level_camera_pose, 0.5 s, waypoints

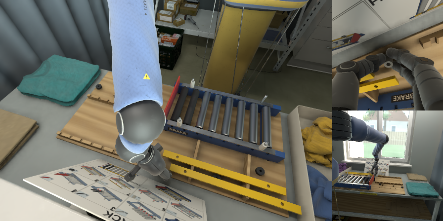R -22 614 195, 20 97 12, -66 4 75, 4, tips 0 -15 176, 15 6 176, -15 18 179. Base. Camera 653, 0 81 59, 100 0 0
R494653299520597512434504575004t500500500i500500500m500500500 B500500500

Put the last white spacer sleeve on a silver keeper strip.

R494649299520597512434504575000t500505498i500499500m500492497
